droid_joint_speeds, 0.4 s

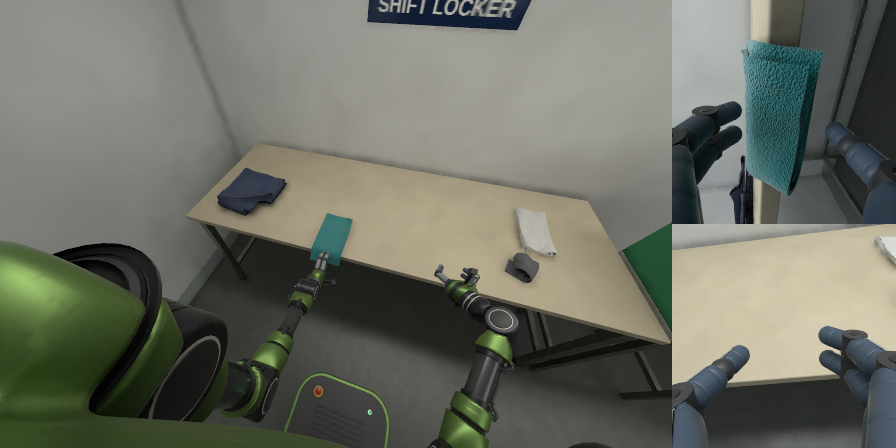R joints 18 -8 110 62 -70 42, 589 -249 983, 88 2 -48, 1 -100 -1, 60, tips 0 -39 145, 12 38 147, -12 38 147. L joints 2 -5 76 0 -34 -1, 596 235 786, 97 2 -22, -22 -1 -98, 72, tips 0 45 146, 12 -44 147, -12 -44 146. Torso joints 688. Base. Head 18 50. Camera 106 24 1689, 61 20 -77, 31 -95 0

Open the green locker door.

[0.00, 0.00, 0.00, 0.00, 0.00, 0.00, 0.52, 0.000, 0.000, 0.000, 0.000, 0.000, 0.000, 0.000, 0.000, 0.000, 0.00, 0.05, -0.07, -0.02, 0.05, 0.01, 0.42, 0.000, 0.000, 0.000, 0.000, 0.000, 0.000, 0.000, 0.000, 0.000, 0.000, 0.000, 0.000, 0.000, 0.00, 0.00]
